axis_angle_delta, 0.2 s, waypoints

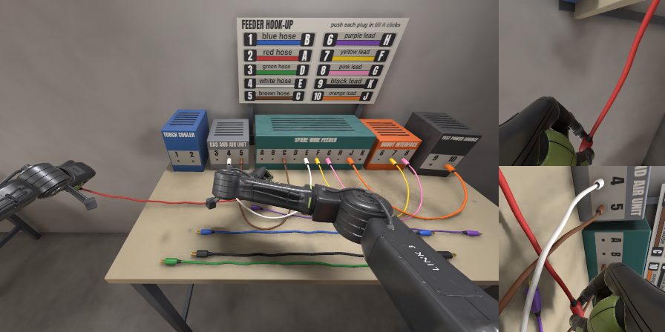R 551 -58 53, 4 -71 -70, 100 6 1, 4, tips 15 33 124, 16 59 126, 7 45 63, -10 42 56, -22 42 51. L 548 583 77, 14 70 -70, -98 20 -1, 4, tips 15 -33 124, 16 -59 125, 6 -45 62, -10 -43 56, -22 -42 51. Base. Camera 109 5 516, 79 1 -62, 1 -100 0

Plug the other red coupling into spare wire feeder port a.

right position: 1.8 0.7 1.5; rotation: 0.07 0.01 1.00 6.5; gripper: 0.0; thumb: 0.1 1.3 -0.3; index: 0.2 -1.2 -0.4; middle: 0.0 0.0 0.0; ring: 0.0 0.0 0.0; little: 0.0 0.0 0.0
left position: 1.2 -2.3 0.7; rotation: 0.07 -0.23 -0.97 6.2; gripper: 0.0; thumb: 0.1 -1.2 -0.4; index: 0.2 1.2 -0.4; middle: 0.0 0.0 0.0; ring: 0.0 0.0 0.0; little: 0.1 0.1 0.1
base: 0.0 0.0 0.0
